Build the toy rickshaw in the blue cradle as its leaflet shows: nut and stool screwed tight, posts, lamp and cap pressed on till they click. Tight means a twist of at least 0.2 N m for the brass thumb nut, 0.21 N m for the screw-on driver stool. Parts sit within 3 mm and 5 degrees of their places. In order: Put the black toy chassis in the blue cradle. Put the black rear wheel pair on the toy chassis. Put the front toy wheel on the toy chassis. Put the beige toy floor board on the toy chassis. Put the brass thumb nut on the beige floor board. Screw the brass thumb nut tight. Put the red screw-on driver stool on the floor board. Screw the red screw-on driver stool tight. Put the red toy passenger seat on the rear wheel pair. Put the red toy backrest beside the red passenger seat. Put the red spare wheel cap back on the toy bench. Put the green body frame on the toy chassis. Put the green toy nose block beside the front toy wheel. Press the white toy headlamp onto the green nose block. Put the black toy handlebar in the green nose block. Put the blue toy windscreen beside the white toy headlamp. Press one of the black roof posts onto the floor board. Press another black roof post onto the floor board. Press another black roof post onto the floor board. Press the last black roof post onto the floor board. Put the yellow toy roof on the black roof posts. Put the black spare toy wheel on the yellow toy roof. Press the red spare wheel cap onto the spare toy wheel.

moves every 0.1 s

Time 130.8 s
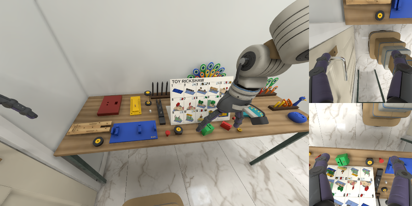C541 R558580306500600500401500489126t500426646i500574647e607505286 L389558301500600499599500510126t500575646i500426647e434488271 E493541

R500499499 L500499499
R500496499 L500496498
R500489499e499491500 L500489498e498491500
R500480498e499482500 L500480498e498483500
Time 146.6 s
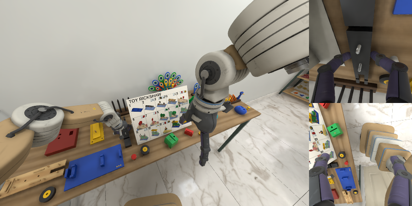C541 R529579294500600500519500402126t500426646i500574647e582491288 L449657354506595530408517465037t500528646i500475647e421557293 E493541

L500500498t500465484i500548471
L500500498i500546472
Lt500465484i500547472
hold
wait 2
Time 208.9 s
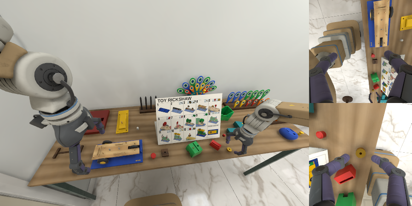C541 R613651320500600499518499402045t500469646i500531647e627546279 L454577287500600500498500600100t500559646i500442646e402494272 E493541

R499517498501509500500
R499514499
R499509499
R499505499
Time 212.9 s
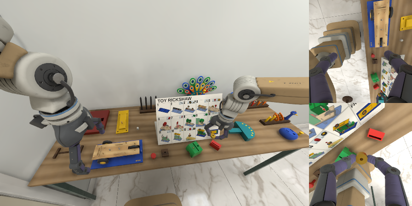C541 R577626326501600501588500453019t500484646i500520646e613533293 L454578287499600500498500600100t500559646i500442646e402494272 E493541

R457471505499469500500
R467477504500476500500
R478485502500484500500e481487508
R490492500500492500500e489492504
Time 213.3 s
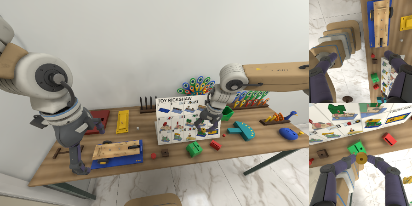C541 R563617328501600501599499487019t500484646i500520646e603526299 L454578287500600500498500600100t500559646i500442646e403494271 E493541

Re496495501
hold
hold
hold
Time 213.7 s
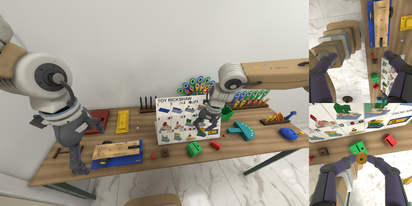C541 R562616328501600501599500489019t500484646i500520646e602525299 L454578287500600500498500600100t500559646i500442646e403494271 E493541

hold
hold
R500499498
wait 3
B500501503
B499503513
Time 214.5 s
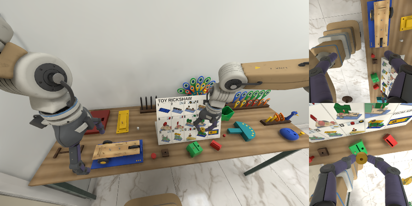C541 R562616328500600500599500489019t500484646i500520646e602525299 L454578287499600500498500600100t500559646i500442646e403494272 E493541

B498506528
B497510543
B497513555
B496515565
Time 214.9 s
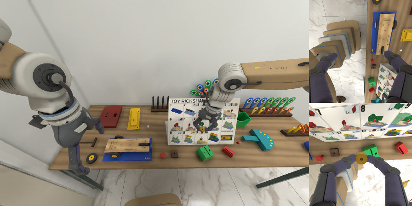C541 R562616328501600500599500489019t500484646i500520646e604525297 L454578287500600500498500600100t500559646i500442646e404494274 E493541

B495517573
B494518576
B494518577
B495517575
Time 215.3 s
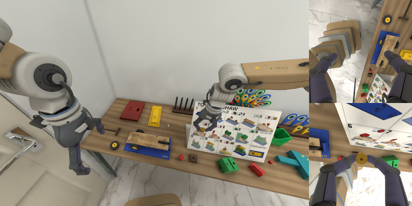C541 R562616328501600500599499489019t500484646i500520646e605525296 L454578287500600500498500600100t500559646i500442646e405494274 E493541

B495516571
B496514561
B497512550
B498509535
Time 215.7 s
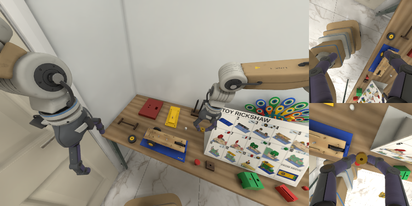C541 R563616328501600500599499489019t500484646i500520646e604525298 L454578287500600500498500600100t500559646i500442646e404494273 E493541

B499505519
hold
hold
hold
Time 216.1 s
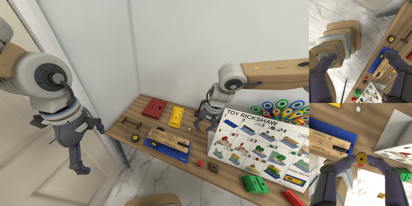C541 R562616328501600500599499489019t500484646i500520646e602525299 L454578287500600500498500600100t500559646i500442646e402494271 E493541

hold
hold
R491501500500496500500
R480505502500492500500
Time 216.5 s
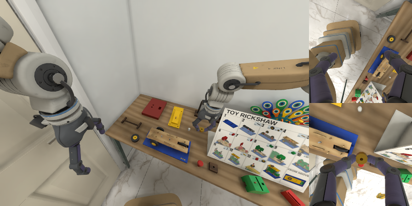C541 R560617328500600500600500492019t500484646i500520646e601525300 L454578287499600500498500600100t500559646i500442646e402494272 E493541

R465511504500485500500
R453515506500479500500
R445518507500476500500
R441519507501474500500
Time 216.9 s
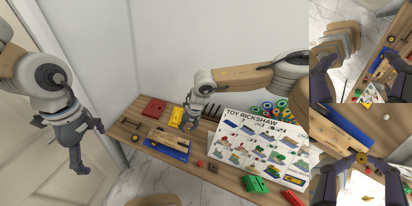C541 R541624332501600500598499522019t500484646i500520646e585529307 L454578287499600500498500600100t500559646i500442646e403494271 E493541

R439520507501474500500
R440520507501474501500
R445520507500476501500
R454519506500479501500
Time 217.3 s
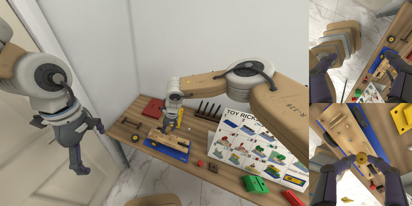C541 R518633335501600499584500554019t500484646i500520646e561535309 L454578287500600500498500600100t500559646i500442646e403494271 E493541

R469516504501486501500
R483511502502492501500
hold
R500500500501499500500
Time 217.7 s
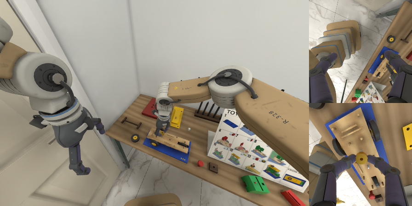C541 R512637336500600500578500562019t500484646i500520646e551539308 L454578287500600500498500600100t500559646i500442646e403494271 E493541

hold
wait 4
R502499499
hold
hold
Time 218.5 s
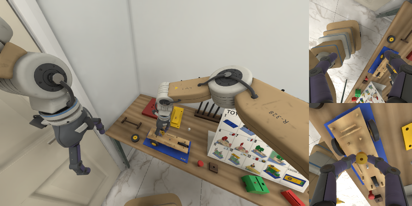C541 R512637336500600500578500562019t500484646i500519646e551540308 L454578287500600500498500600100t500559646i500442646e403494271 E493541

hold
R501499498t500515494i500478491
R500500498t500516493i500476490
R500502498i500475490
R500503497t500516493
R500504497
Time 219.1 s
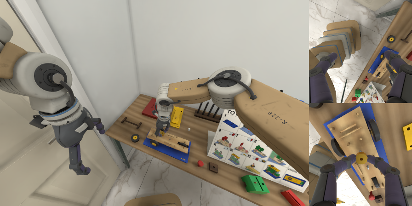C541 R512638336500600500578500562018t500484645i500519646e550540308 L454578287500600500498500600100t500559646i500442646e403494271 E493541

R500504497500500499500
R500504498
R500503498
R501504499
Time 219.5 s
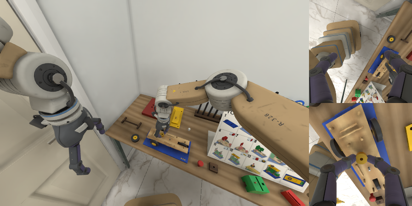C541 R511640336501600500578499562018t500484645i500519646e549542308 L454578287500600500498500600100t500559646i500442646e403494271 E493541

R501504499
R501498499
hold
hold
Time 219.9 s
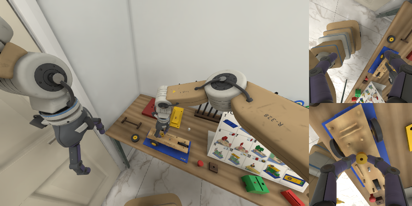C541 R511641336501600500578499562018t500484645i500519646e549542308 L454578287500600500498500600100t500559646i500442646e403494271 E493541

hold
R500499498
hold
hold
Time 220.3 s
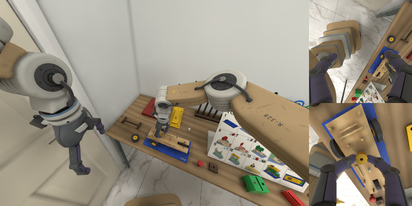C541 R511641336501600500578499562018t500484645i500519646e549542308 L454578287500600500498500600100t500559646i500442646e403494271 E493541

R501498499
R501497499
R500497499
R500497499
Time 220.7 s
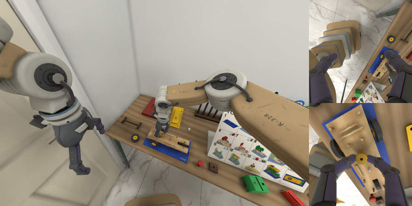C541 R511640336501600500578499562018t500484645i500519646e549542308 L454578287500600500498500600100t500559646i500442646e403494271 E493541

R500497499
hold
hold
hold
R502498499
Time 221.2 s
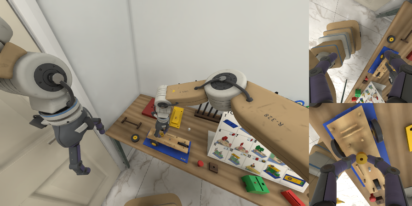C541 R511640336501600500578499562018t500484645i500519646e549542308 L454578287500600500498500600100t500559646i500442646e403494271 E493541

hold
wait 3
R501499499
R501500499
R501502499
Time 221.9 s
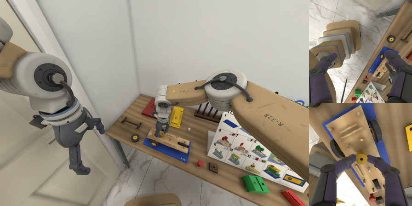C541 R511640336501600500578499562018t500484645i500519646e549542308 L454578287500600500498500600100t500559646i500442646e403494271 E493541

R501503499
R501504498
R501504498
R501504499
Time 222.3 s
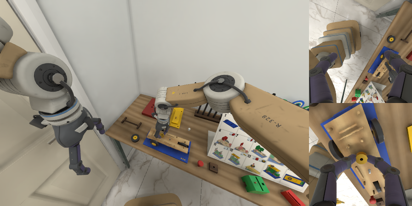C541 R511643336501600500578499562018t500484645i500519646e548543307 L454578287500600500498500600100t500559646i500442646e403494271 E493541

R501503499
hold
R502500498
hold
R501498499
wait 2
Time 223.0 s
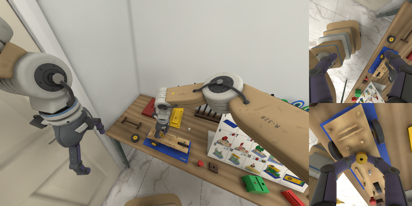C541 R511643336501600500578499562018t500484645i500519646e548544307 L454578287500600500498500600100t500559646i500442646e403494271 E493541

R501499498
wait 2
R501499499500524500500
R501500499500548501500t500525487i500464480
R501500499500561501500t500531482i500455471
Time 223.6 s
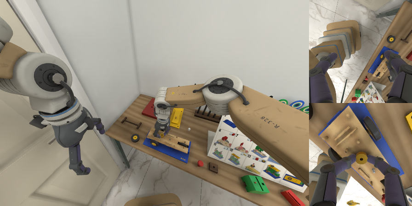C541 R511643336501600500594499534018t500485645i500519646e549546308 L454578287500600500498500600100t500559646i500442646e403494271 E493541

R501500499500561500500t500532481i500455470
R501500499500561500500
R501500499500562500500
R502500500499562500500e498508497
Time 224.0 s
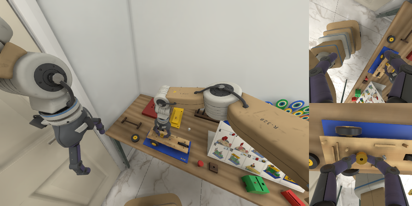C541 R511643337500600500587500450017t500485645i500518646e550551307 L454578287500600500498500600100t500559646i500442646e403494271 E493541

R502500500499561500500e496503498
R502500499500562500500e499501500
R502499499501562500500e502501500
R502499499500562500500
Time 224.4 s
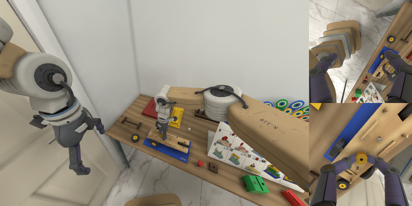C541 R511643337500600499517499402017t500485645i500518646e550552307 L454578287500600500498500600100t500559646i500442646e403494271 E493541

R502500499500561500500e500502499
R503500499500562500500e501499500
R503499498500562500500e501499501
R502499498500561500500e501501499
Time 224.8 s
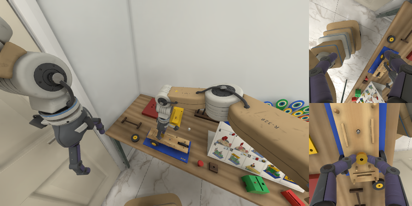C541 R512643337499600500436499423017t500485645i500519646e551552308 L454578287500600500498500600100t500559646i500442646e403494271 E493541

R502500498500561500500e500501499
R502500498500562500500e500501499
R502499498500562500500e500501499
R502499498500563500500e500501499
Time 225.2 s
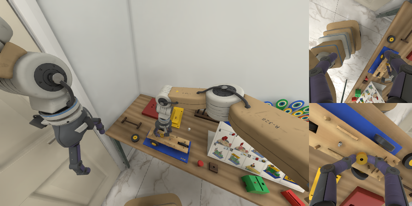C541 R512643337500600500400500500017t500485645i500519646e552552308 L454578287500600500498500600100t500559646i500442646e403494271 E493541

R502500498500561500500e499500499
R502500497500562500500e499499499
R501499497500562500500e498500499
R501499498500562500500e498501498
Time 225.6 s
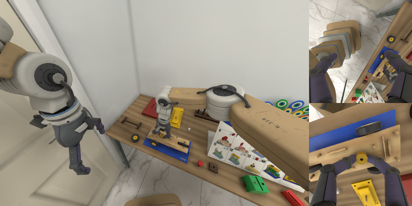C541 R512643336500600501435500576017t500485645i500519646e552552308 L454578287500600500498500600100t500559646i500442646e403494271 E493541

R501500498500558500500t500524487i500463480
R501500498500537500500t500509497i500486496
Rt500499500i500501500
R502498498500495500500t500497500i500503500
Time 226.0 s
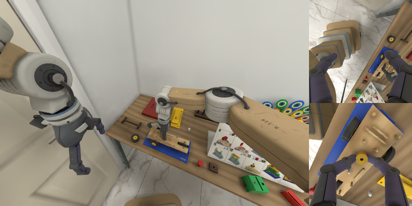C541 R512644336501600500485500599019t500484645i500520646e552553308 L454578287500600500498500600100t500559646i500442646e403494271 E493541

R502497498500483500500t500496500i500503500
R500494500500465500500
R499491501499450500500i500501500
R499492500499441500500t500498500e492484500
